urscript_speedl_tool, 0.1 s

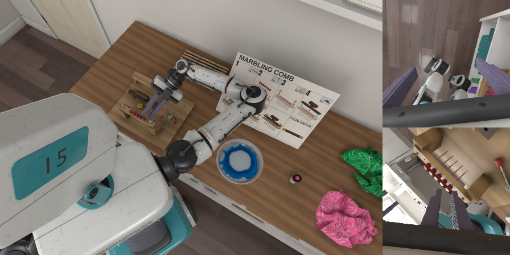R -189 876 433, -64 56 -52, 75 59 -28, 21. L -589 776 192, 0 100 0, 24 1 97, 128. Base. Camera 993, 0 92 39, 100 0 0

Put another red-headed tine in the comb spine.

speedl(in_tool([0.023, 0.037, -0.006, -0.42, -0.09, -1.58]), a=5) # right
rq_move(211) # right
speedl(in_tool([0.000, 0.000, 0.000, 0.00, 0.00, 0.00]), a=5) # left
rq_move(0) # left
set_base([0.000, 0.000, 0.00])
